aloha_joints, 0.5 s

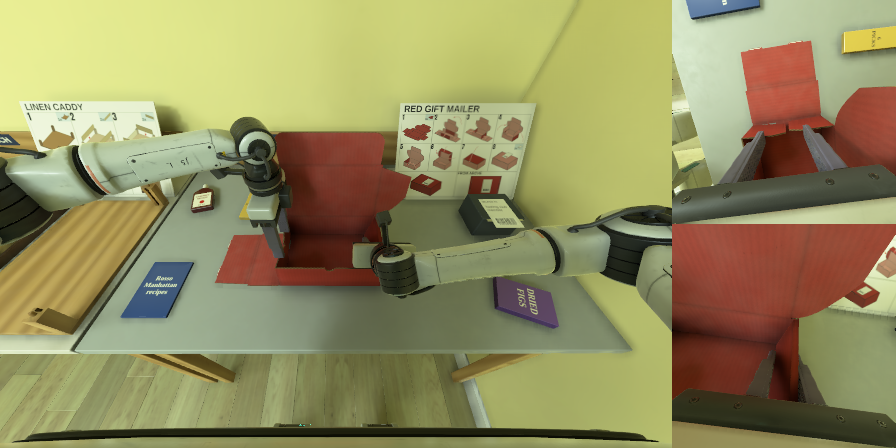R joints 74 31 -109 114 -164 78 -76, 529 -102 31, 75 -1 -66, -1 -100 -1, 31. L joints 87 31 -92 90 -92 86 -31, 491 135 89, -1 0 -100, 100 -1 -1, 70. Torso joints 361. Base. Head 0 48. Camera 147 1 528, 67 0 -74, 0 -100 0
[1.512, 0.540, -1.609, 1.579, -1.614, 1.506, -0.535, 0.54, 1.295, 0.534, -1.901, 1.981, -2.869, 1.356, -1.324, 0.24, 0.361, 0.000, 0.000, 0.000, -0.001, 0.838]

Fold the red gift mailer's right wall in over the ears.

[1.501, 0.539, -1.618, 1.577, -1.628, 1.494, -0.535, 0.54, 1.314, 0.560, -1.921, 1.987, -2.856, 1.337, -1.324, 0.00, 0.359, 0.000, 0.000, -0.001, -0.002, 0.837]
